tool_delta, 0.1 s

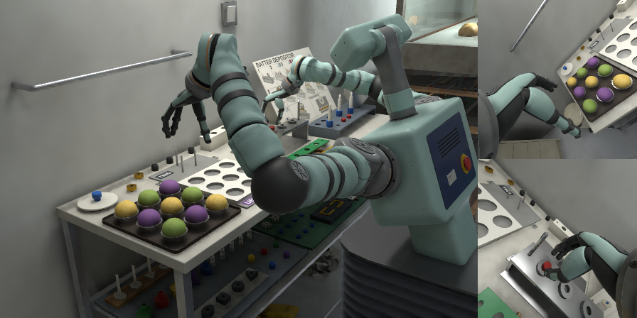R 93 469 1536, -7 99 -12, -87 0 49, 28, tips 12 19 104, 20 60 105, 5 61 105. L -117 320 960, 0 100 0, 83 0 -56, 81, tips 13 10 103, 18 -89 104, 3 -90 105. Base. Camera 592, -1 37 93, 100 4 0

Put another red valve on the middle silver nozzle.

R491493459500500501499t500499500i500501500m501499500 L500500500
